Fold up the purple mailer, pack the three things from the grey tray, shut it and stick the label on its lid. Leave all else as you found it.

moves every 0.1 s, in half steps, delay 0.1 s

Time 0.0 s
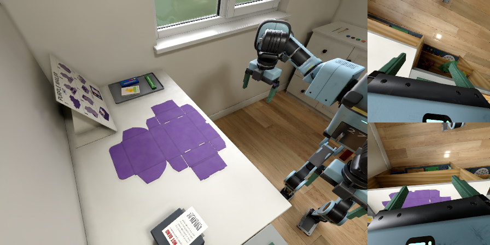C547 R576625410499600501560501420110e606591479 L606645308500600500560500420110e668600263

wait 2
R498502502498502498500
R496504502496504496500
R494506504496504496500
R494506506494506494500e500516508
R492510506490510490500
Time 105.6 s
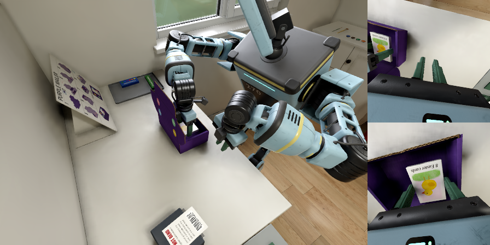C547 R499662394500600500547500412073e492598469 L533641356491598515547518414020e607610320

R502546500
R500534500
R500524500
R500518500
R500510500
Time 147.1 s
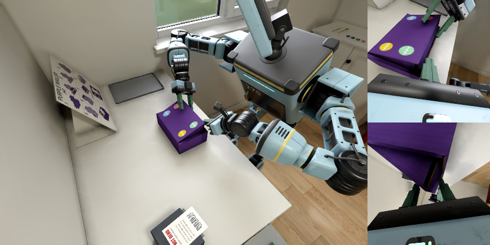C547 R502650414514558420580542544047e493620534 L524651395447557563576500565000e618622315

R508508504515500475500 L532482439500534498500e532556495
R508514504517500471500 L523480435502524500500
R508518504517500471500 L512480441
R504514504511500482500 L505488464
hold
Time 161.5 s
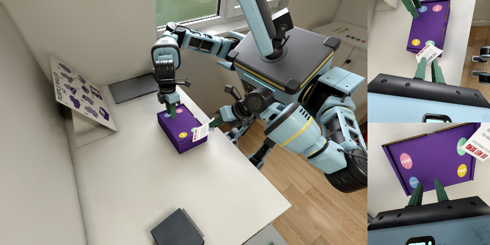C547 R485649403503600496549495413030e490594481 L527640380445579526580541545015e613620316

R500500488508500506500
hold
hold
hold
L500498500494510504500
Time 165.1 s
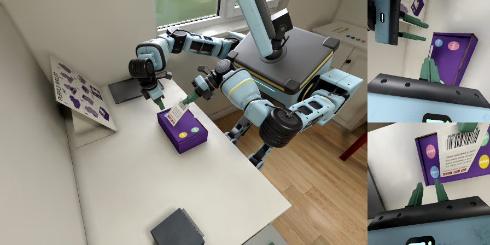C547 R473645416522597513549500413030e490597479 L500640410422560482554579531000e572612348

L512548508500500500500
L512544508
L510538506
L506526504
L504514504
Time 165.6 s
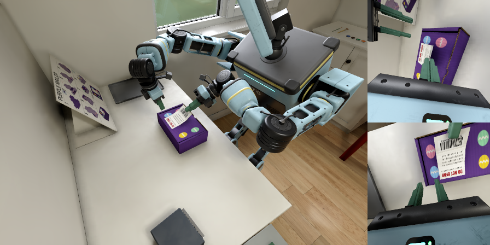C547 R473645416522597513549500413030e490597479 L503650412422560482553579531000e572618349

L502504502
hold
hold
R510504490
R523510477
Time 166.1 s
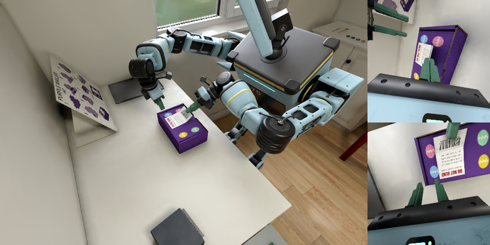C547 R473645416522597513549500413030e490597479 L503652412422560482553579531000e571619349

R542516458e507500472
R554522446e511502464
R552526448e510504460
R540530460
R523534479
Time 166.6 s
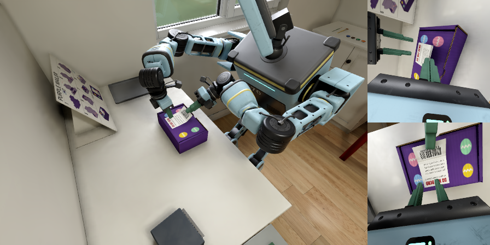C547 R484650404522597513549501413030e492598470 L503652412422560482554579531000e572618349

R510536494
R502532500
R500522500
R500516500
hold
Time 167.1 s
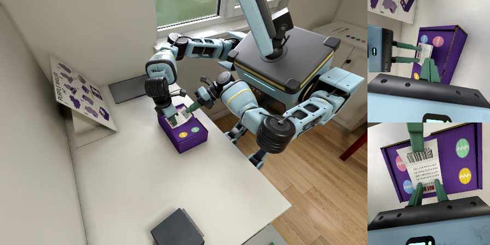C547 R486656402522597512549500413029e491601469 L503652412422560482553579531000e572618349

hold
L500500500500500500520
L504500502
L516498507
L528494511
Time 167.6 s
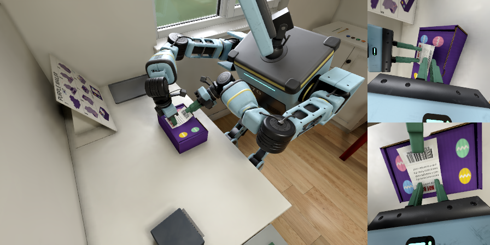C547 R487656402522597512549500413029e491601470 L504652413422560482553579531015e572619349

L542484508
L552472502502500498500
L553468478506502496500
L550472452512506492500
L545478428518508489500
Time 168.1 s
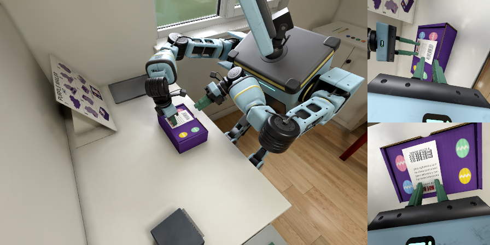C547 R487656402522597512549500413029e491601469 L516647413422561484555578532020e574616345

L541484416521510487500
L538486412523510485500
L536486412523510485500
L537486414523512485500e619512433
L537486414523512485500e618508447
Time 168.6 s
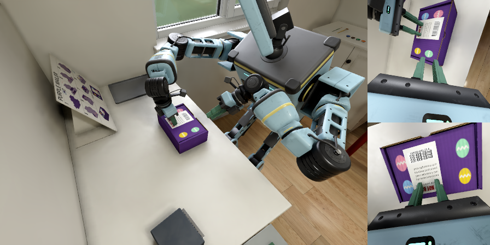C547 R487656402522597512549500413029e491601470 L527642392430571503566564540020e600620322

L535486421521510487500
L529488433518508489500
L520492453512506492500
L511496472508504494500
L503498486
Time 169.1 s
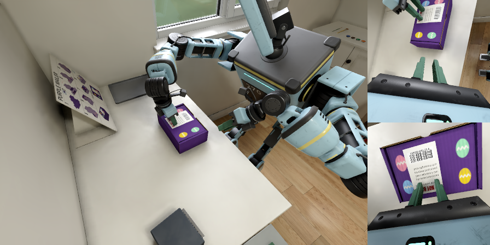C547 R487656402522597512549500413029e491601470 L536638373438576522576549544020e625622313

hold
hold
L498502500
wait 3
L498504498
hold
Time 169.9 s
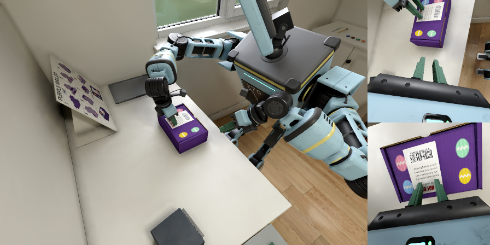C547 R487656402522597512549500413029e491601470 L536637371440576524577547544020e626622313

hold
hold
R502498502500500502500
R506484504496500508500
R523480515493500516500
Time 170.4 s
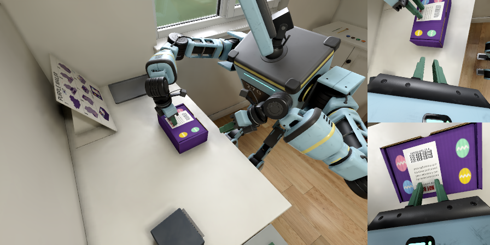C547 R487656402522597512549500413030e491601470 L536638371440576524577547544020e626622313

R539490524489500520500e494468552
R533516519485500525500e496474546
R514534507485500525500
R504528500491500514500
R502512500
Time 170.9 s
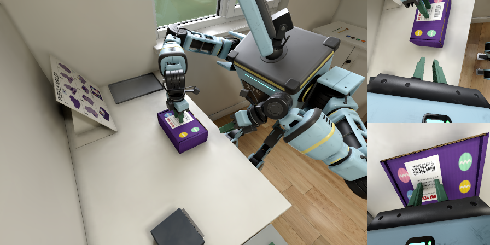C547 R493657406502600502549500413029e490595481 L536638371440576524577547544020e626622313

R502496502
R508482504
R533480517
R553492530500500500500
R539514524
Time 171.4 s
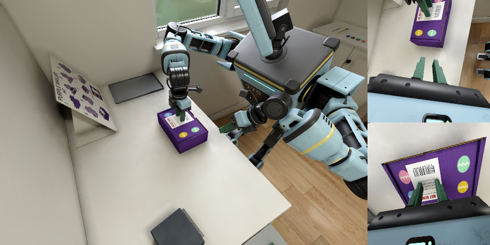C547 R498655408500600500549500413030e490593484 L536638371440576524577547544020e626622313

R514530509e498504502
R502526502
R500514500
hold
hold
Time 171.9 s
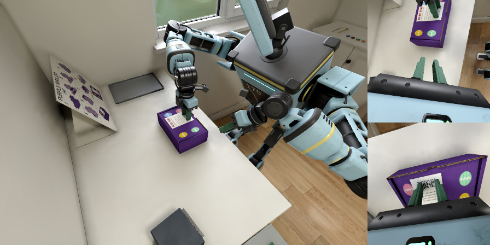C547 R501658410499600499549500413029e490593485 L536638371440576524577547544020e626622313

R500500500502500498516 L498502500500500500526
R500484500
R500458498 L500500500
R498438502
R489438522
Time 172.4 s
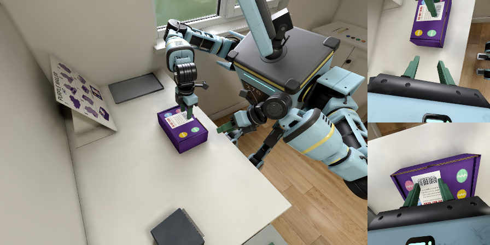C547 R501652410500600500549500413045e490592485 L536638371440576524577547544046e626622313

R476446545498500498500e502482556
R465466570494500496500e497496584
R457482586494500496500e492522600
R452488594494500496500e492542604
R452490592494500496500
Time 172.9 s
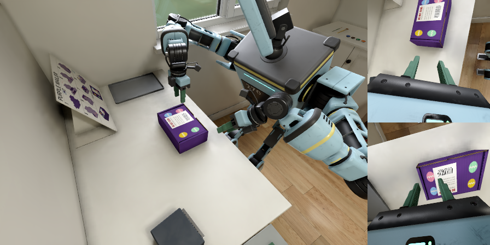C547 R492641430503600495549494413045e490593508 L536638371440576524577547544046e626622313

R452490592494500496500
R454490592494500496500
R452490592494500496500
R452490592494500496500e527524579
R455490586496500496500
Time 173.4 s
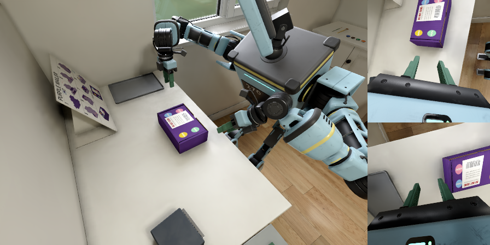C547 R479638455506599488549486414045e495602533 L536638371440576524577547544046e626622313

R463492576496500496500
R474494553
R483496533498500498500
R493498514
hold
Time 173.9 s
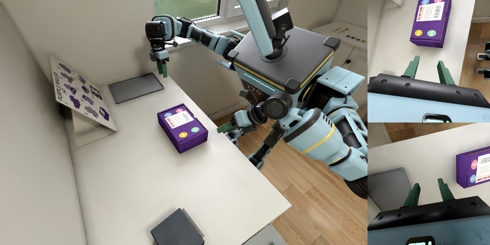C547 R473637468509598485549482414045e499606541 L536638371440576524577547544046e626622313

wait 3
L500498500
L502498502
hold
L500500500
hold
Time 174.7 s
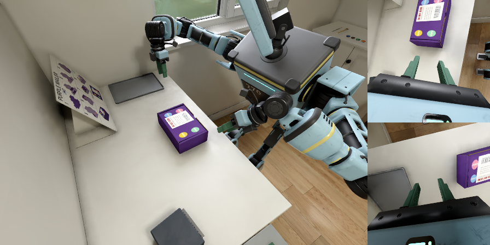C547 R473637468509598485549483414045e499606542 L536638372440576524577547544046e626622313

hold
hold
hold
hold
hold
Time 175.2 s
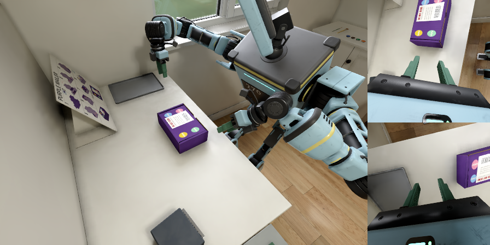C547 R473637468509598485549483414045e499606542 L536638371440576524577547544046e626622313

hold
hold
hold
hold
hold
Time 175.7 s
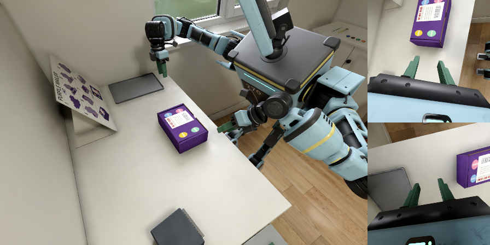C547 R473637468509598485549483414045e499606542 L536638371440576524577547544046e626622313

done
